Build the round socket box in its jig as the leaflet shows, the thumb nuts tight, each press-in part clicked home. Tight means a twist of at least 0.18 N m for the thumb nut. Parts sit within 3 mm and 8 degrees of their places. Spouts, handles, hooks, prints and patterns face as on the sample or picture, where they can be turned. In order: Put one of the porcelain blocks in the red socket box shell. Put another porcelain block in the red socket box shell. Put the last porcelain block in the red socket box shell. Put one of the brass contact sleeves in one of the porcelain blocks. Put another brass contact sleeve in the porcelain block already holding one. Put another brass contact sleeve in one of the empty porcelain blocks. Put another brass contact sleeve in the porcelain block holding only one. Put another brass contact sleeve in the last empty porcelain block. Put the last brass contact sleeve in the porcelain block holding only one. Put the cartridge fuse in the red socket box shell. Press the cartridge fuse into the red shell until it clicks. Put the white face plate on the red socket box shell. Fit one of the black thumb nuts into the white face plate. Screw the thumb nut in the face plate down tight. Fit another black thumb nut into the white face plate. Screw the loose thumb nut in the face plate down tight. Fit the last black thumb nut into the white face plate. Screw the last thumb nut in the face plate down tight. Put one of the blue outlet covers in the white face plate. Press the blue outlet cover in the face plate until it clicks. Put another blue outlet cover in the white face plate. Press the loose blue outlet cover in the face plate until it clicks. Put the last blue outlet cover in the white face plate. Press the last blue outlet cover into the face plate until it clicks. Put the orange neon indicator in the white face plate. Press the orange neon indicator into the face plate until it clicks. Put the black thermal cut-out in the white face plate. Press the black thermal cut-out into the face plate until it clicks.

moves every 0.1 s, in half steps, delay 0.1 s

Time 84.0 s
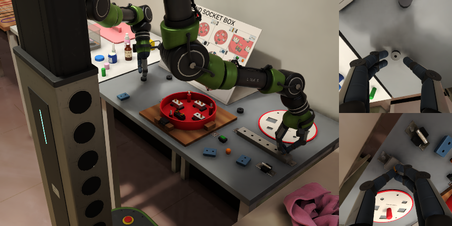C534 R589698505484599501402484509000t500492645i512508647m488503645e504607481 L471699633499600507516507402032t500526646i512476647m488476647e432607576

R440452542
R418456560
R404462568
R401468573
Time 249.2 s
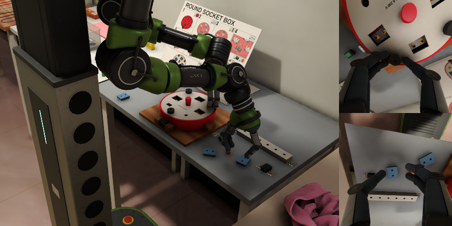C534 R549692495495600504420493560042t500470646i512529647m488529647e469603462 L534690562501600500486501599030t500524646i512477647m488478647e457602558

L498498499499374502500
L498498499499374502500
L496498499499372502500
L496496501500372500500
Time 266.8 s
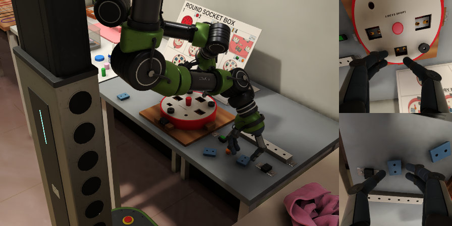C534 R555698499498600502420497560042t500470646i512529647m488529647e477605465 L526682571500600499461500592036t500527645i512475647m488474647e452604561

R498500499 L390500567500490500500
L387504558500490500500i500499500
L384508553500490500500i500499500
L382512548500490500500
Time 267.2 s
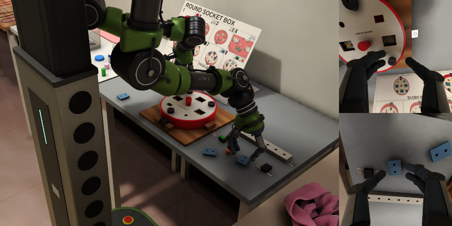C534 R555698499498600502420497560042t500470646i512529647m488529647e477605465 L507682584500600499455501589042t500530645i512471647m488471647e433608564

L381516543500492500500
L381518537501492498500
L378522532501490498500
L378524528500490500500
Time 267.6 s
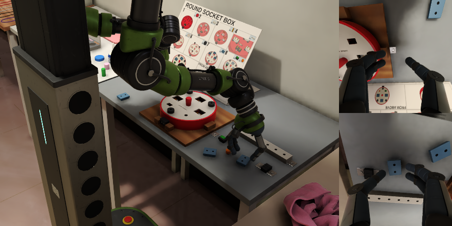C534 R555698499498600502420497560042t500470646i512529647m488529647e477605465 L486685592501600498450502587043t500531645i512471647m488471647e414607562

L377528521500490500500
L379534516502490501500
L385540511502490501500
L407544508500490500500
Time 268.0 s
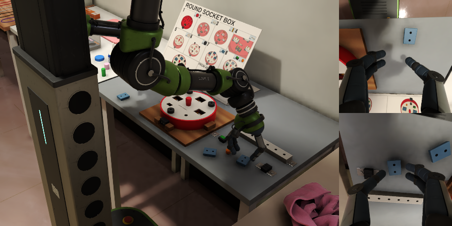C534 R555698499498600502420498560042t500470646i512529647m488529647e477605465 L463691596501600498445502583043t500531645i512471647m488471647e399604554

L431544505500492500500
L461530502
hold
hold
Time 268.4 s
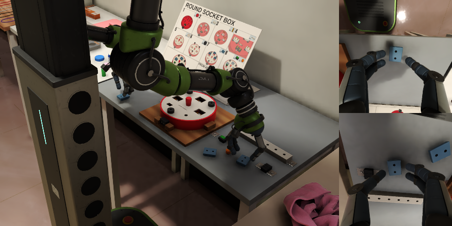C534 R555698499498600502420498560042t500470646i512529647m488529647e477605465 L452698597502600498441503581043t500531645i512471647m488471647e395601546

hold
L500500500
hold
L502500501
hold
L502500501
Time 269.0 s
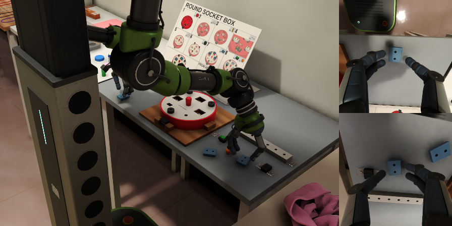C534 R555698499498600502420498560042t500470646i512529647m488529647e477605465 L452698597501600498441502581043t500531645i512471647m488471647e395601546

hold
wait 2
R499506497
R499514497
R501522498
